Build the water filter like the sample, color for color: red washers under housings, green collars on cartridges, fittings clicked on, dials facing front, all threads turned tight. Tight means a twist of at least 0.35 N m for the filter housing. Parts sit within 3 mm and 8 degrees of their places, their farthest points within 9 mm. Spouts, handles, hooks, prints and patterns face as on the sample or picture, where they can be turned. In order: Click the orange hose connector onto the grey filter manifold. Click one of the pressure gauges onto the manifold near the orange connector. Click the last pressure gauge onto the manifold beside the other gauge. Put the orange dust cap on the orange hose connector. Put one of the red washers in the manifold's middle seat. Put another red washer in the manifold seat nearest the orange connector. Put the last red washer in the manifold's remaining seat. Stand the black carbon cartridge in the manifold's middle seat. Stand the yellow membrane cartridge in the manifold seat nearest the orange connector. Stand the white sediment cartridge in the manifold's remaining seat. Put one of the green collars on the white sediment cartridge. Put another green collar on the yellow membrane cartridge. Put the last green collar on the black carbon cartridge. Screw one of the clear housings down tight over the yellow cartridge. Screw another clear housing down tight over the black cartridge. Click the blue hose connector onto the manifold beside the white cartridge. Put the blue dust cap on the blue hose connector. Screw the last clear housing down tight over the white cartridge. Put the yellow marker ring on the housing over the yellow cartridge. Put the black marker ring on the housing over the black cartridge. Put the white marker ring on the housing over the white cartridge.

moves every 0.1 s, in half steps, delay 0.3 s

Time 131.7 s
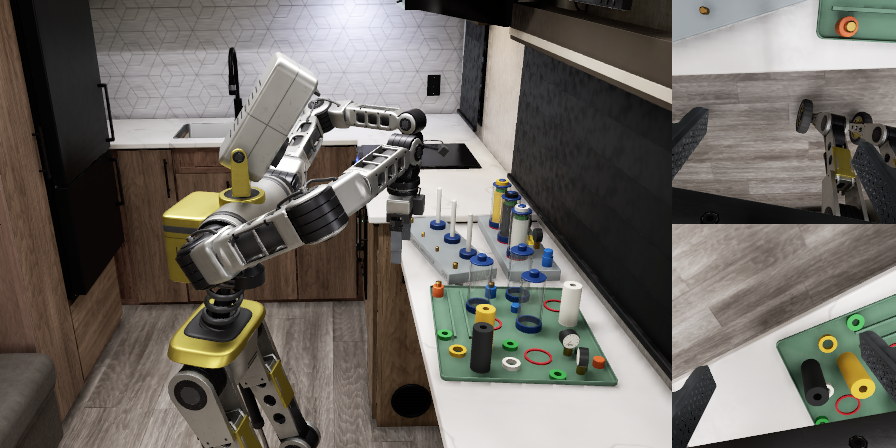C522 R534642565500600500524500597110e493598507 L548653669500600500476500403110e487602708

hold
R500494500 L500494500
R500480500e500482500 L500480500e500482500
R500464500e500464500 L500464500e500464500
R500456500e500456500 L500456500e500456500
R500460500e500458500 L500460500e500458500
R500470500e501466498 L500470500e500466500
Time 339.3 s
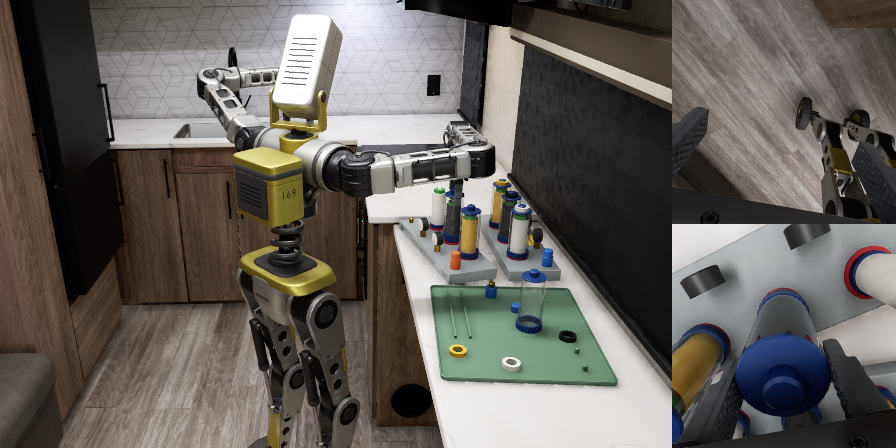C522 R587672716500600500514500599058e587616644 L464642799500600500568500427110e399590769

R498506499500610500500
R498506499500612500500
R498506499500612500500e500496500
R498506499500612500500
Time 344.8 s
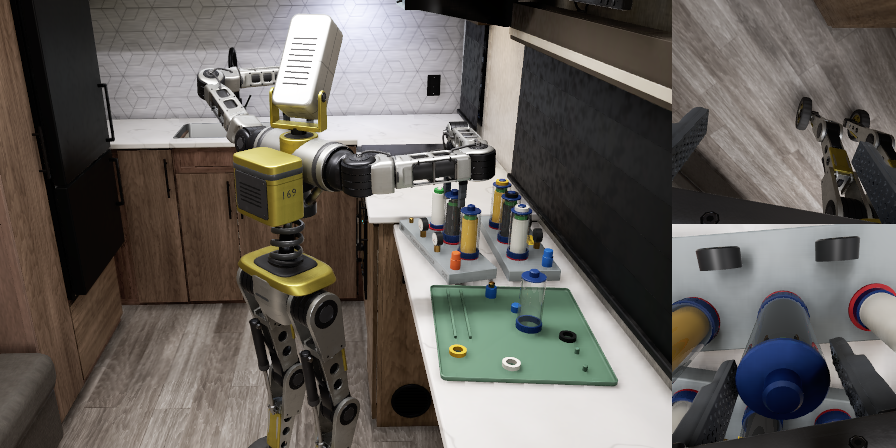C522 R587672716500600500441500581068e587618644 L464642799500600500568500427110e399590769

R500500500500434500500
hold
R500500500500496500500
hold
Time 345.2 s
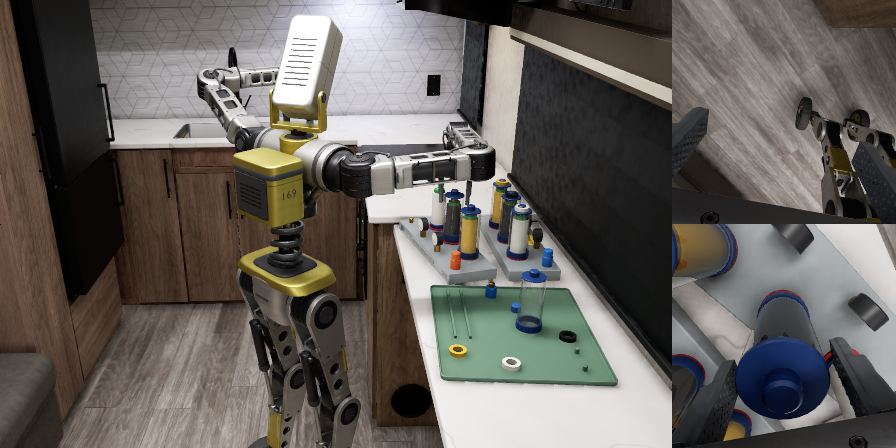C522 R587672716500600500402500517068e587618644 L464642799500600500569500427110e399590769

hold
R500500500500508500488
R500500500500520500500
R500500500500556500500
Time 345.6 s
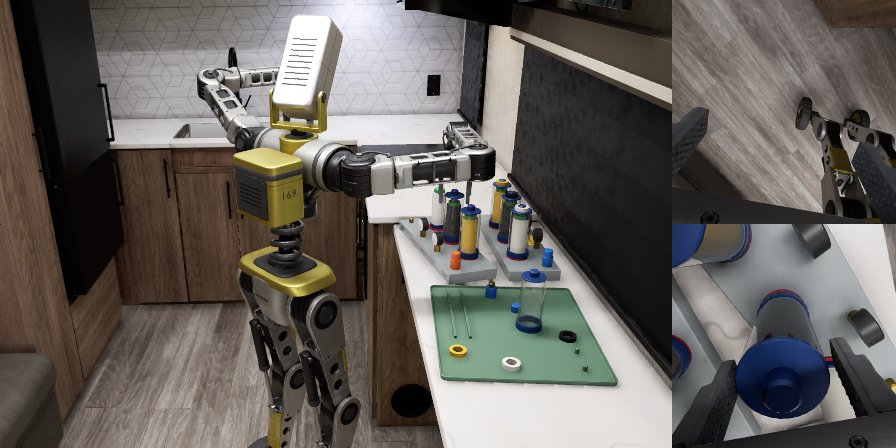C522 R587672716500600500401500513068e587618644 L464642799500600500568500427110e399590769

R498500499500592500500
R498500499500608500500
R498500499500612500500e499492502
R498500499500612500500
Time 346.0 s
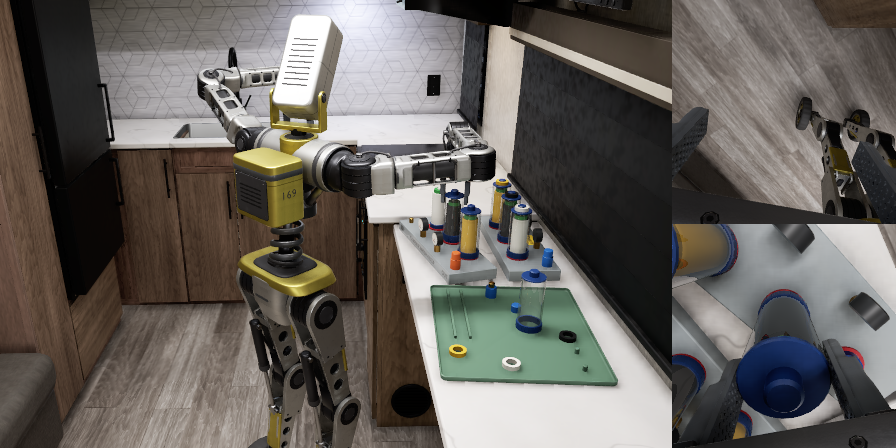C522 R587672716500600500413500550058e587618644 L464642799500600500568500427110e399590769

R498500499500612500500
R498500499500612500500
R498500499500612500500
R498500501500612500500
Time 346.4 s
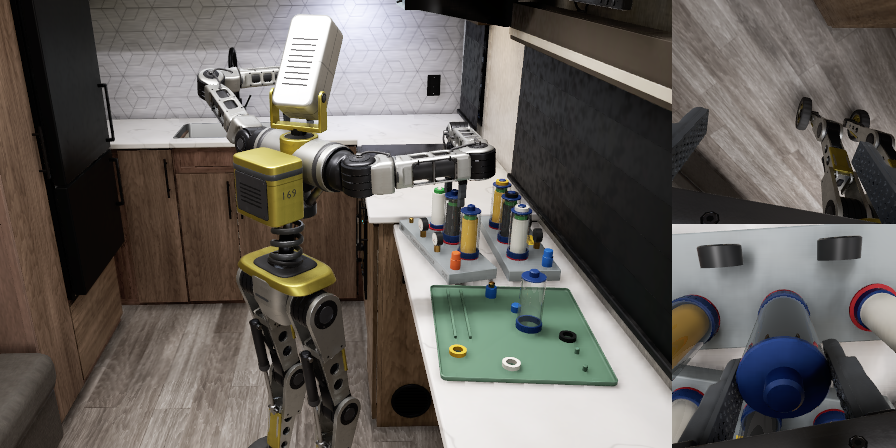C522 R587672716500600500478500598058e587618644 L464642799500600500568500427110e399590769

R498500501500612500500e499494502
R498500501500614500500
R498500501500614500500
R498500501500612500500
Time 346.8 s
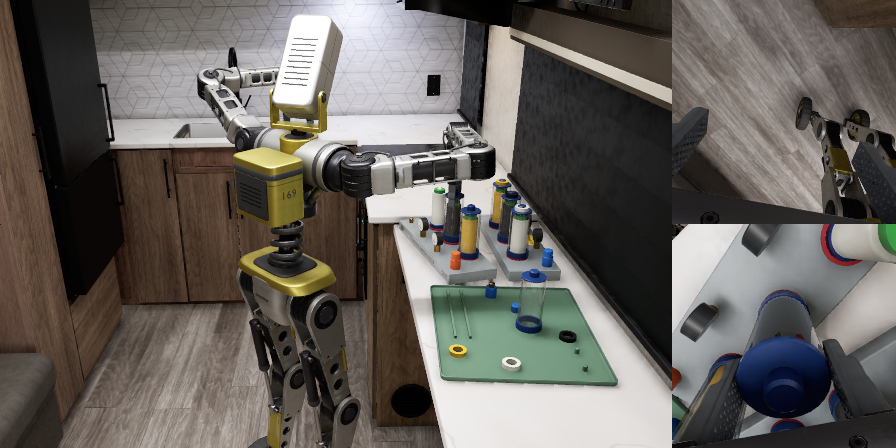C522 R587672716500600500557500582058e587617644 L464642799500600500568500427110e399590769

R498500501500612500500e499494502
R499500502500612500500
R499500502500612500500
R499500502502612501500
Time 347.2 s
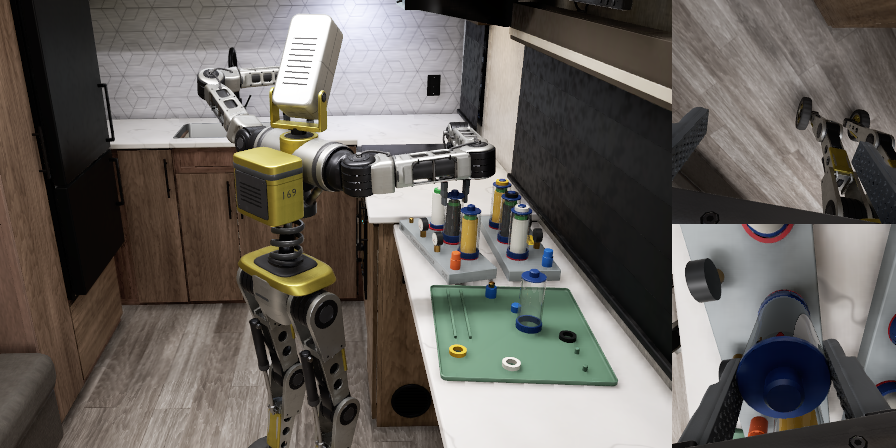C522 R587673716500600500599500513058e587616645 L464642799500600500568500427110e399590769

R499500502500612500500
R499500502500612500500e499490498
R499500502500612500500
R500500500500614500500
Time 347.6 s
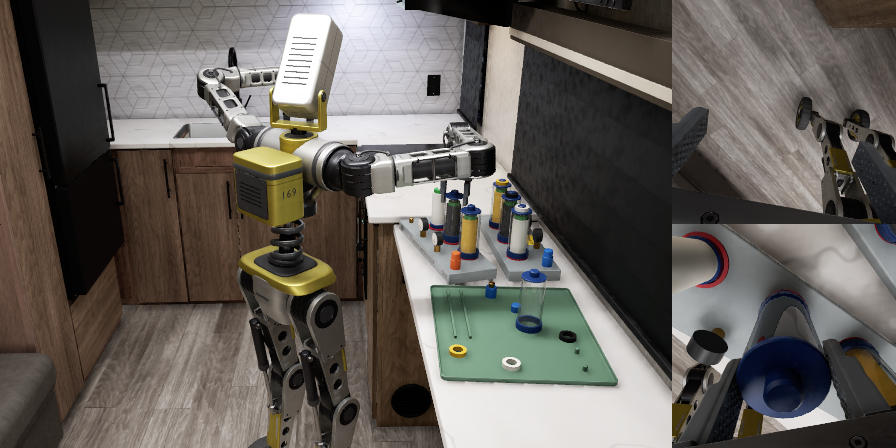C522 R587673716500600500577500436058e587616644 L464642799500600500568500427110e399590769

R500500500500614500500
R500500500500612500500
R500500500500612500500
R500500500500612500500
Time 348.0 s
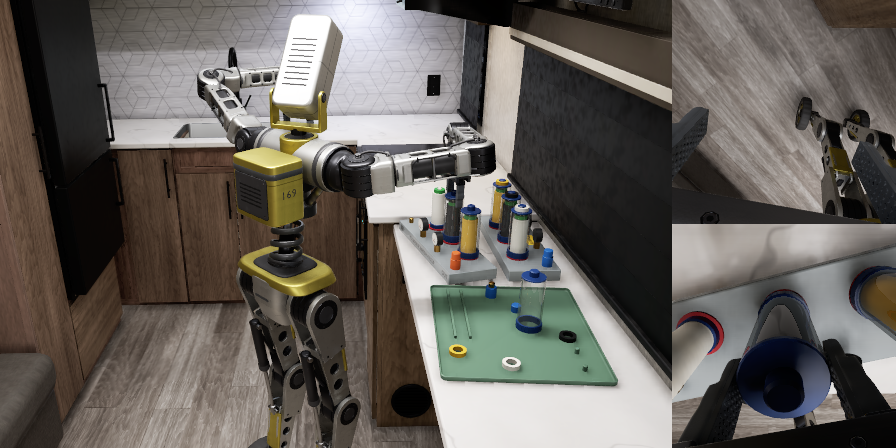C522 R587673716500600500504500400058e587615644 L464642799500600500569500427110e399590769

R500500500500612500500e499490504
R500500500500612500500
R500500500500606500500
R500500500500568500500
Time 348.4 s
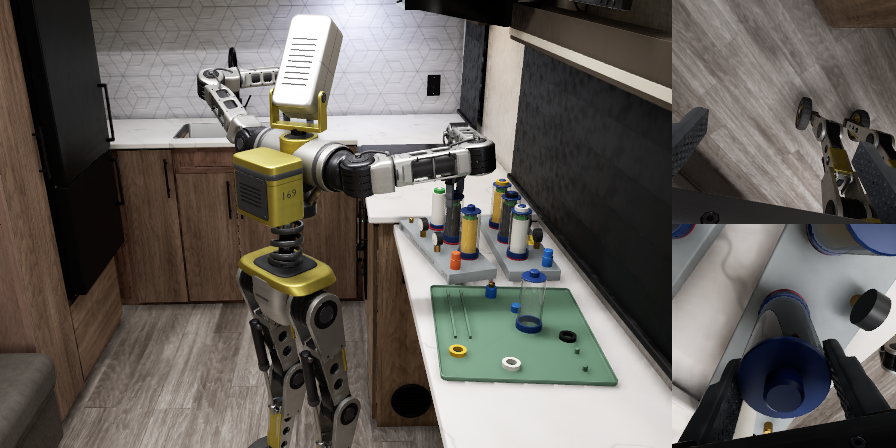C522 R587673716500600500429500430058e587614644 L464642799500600500568500427110e399590769

hold
hold
hold
R500500500500492500510
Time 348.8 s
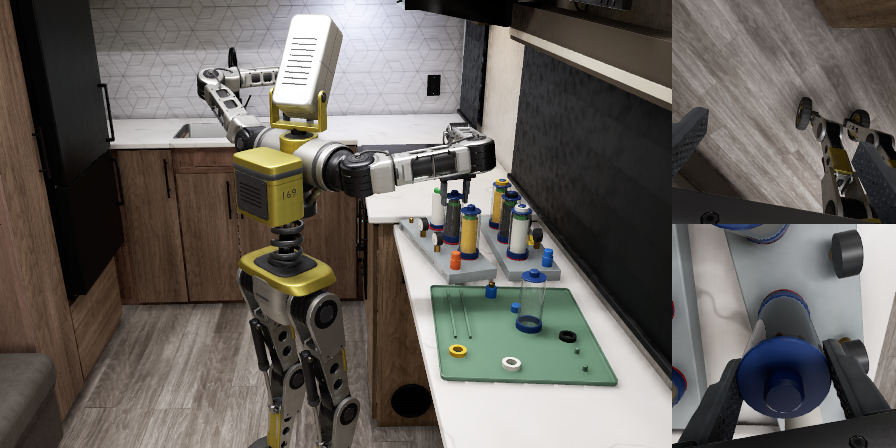C522 R587673716500600500404500473058e587613644 L464642799500600500568500427110e399590769

R500500500500480500500
R500500500500444500500
R500500500500408500500
R500500500500392500500
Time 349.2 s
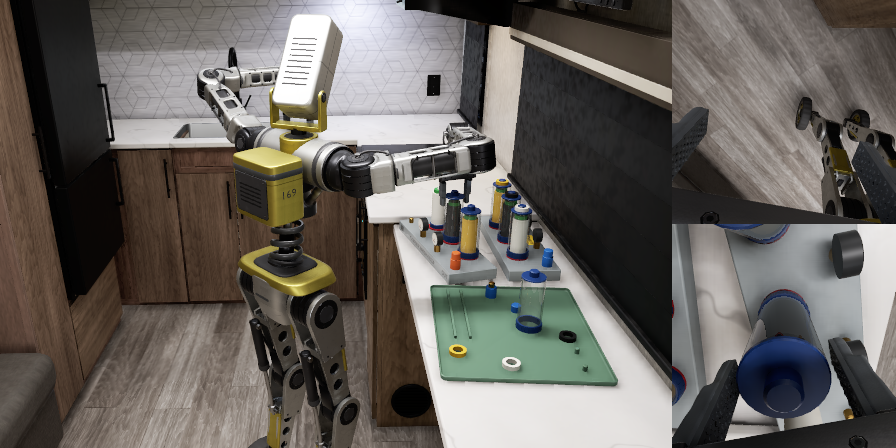C522 R587673716500600500406500467068e587613644 L464642799500600500568500427110e399590769

R500500500500388500500
R500500500500388500500e499498502
R500500500500388500500
R500500500501388498500
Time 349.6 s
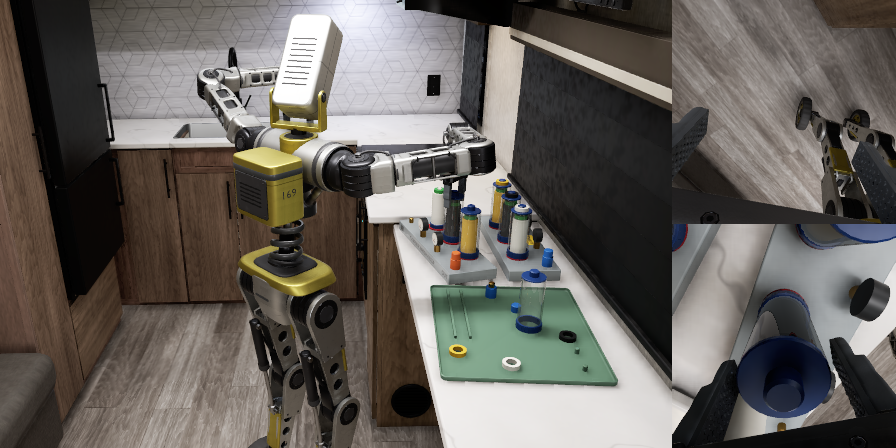C522 R587673717500600500453500412068e587615644 L464642799500600500568500427110e399590769

R500500500501388498500
R500500500500388500500
R500500500500388500500
R500500500500386500500
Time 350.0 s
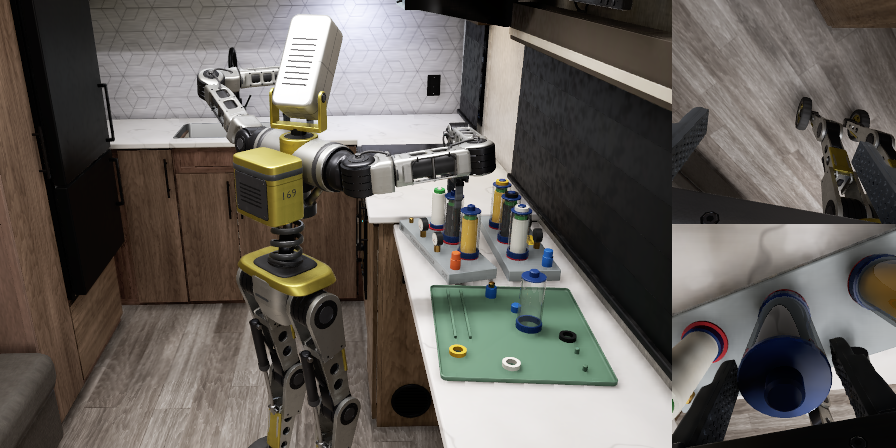C522 R587673716500600500533500406068e587615644 L464642799500600500568500427110e399590769

R500500500500386500500
R500500500500388500500e500500500
R500500500500388500500
R500500500500388500500
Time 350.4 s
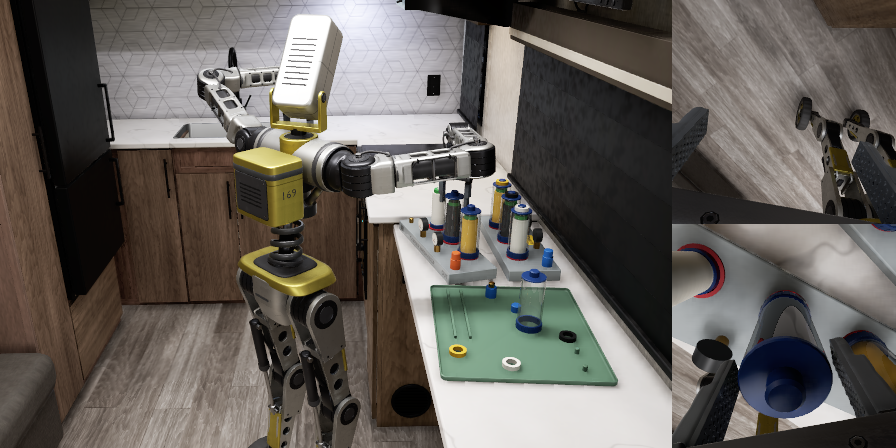C522 R587673716500600500592500462068e587617644 L464642799500600500568500427110e399590769

R500500500500388500500
R500500500500388500500
R500500500500388500500e499496502
R500500500500388500500
